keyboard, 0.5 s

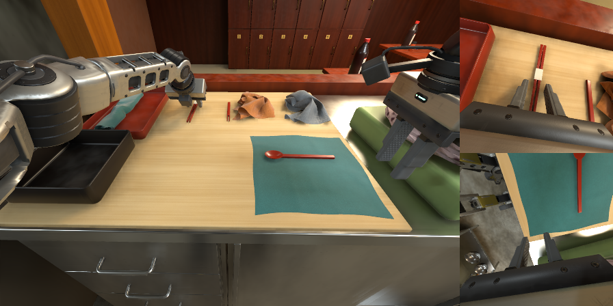R 256 206 223, 0 100 0, 3 0 100, 30. L -124 297 622, 4 77 64, 100 0 -7, 33. Base. Head 0 40. Camera 315, 0 64 77, 100 0 0

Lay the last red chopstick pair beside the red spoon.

L> a1 f2 x6
